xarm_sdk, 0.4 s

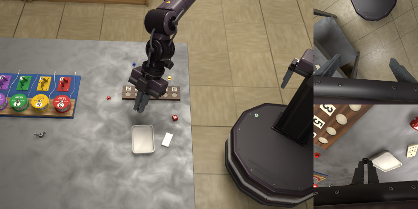R 560 -466 54, 50 0 -87, 0 100 0, 8. L 370 -61 254, 0 0 -100, 0 100 0, 110. Camera 1025 -93 958, -47 -31 -83, -58 81 3
right.set_servo_cartesian([559.7, -465.5, 54.2, 179.9, 30.0, 179.8])
right.set_gripper_position(60)
left.set_servo_cartesian([370.0, -61.3, 254.2, 179.8, 0.0, -179.9])
left.set_gripper_position(850)

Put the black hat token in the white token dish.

right.set_servo_cartesian([618.4, -409.4, 43.3, 180.1, 30.1, 180.0])
right.set_gripper_position(0)
left.set_servo_cartesian([370.1, -60.8, 254.2, 179.9, 0.0, -179.9])
